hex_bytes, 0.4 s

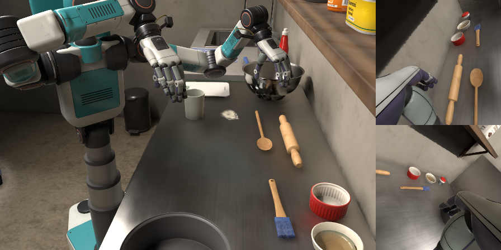R -52 309 786, 0 100 0, 60 0 -80, 93, tips 15 -10 122, 21 103 119, 4 105 123, -13 105 119, -28 101 98. L 275 386 1057, 0 100 0, -61 0 80, 93, tips 15 10 122, 21 -103 119, 4 -105 123, -13 -106 119, -28 -101 98. Camera 565, -1 47 88, 100 2 0

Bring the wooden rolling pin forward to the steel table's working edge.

80280580680080080000080080080080080080080080080080080080080080080083D7188477FE8016900DD8007A680080084D81A80085A80080085A800800840826
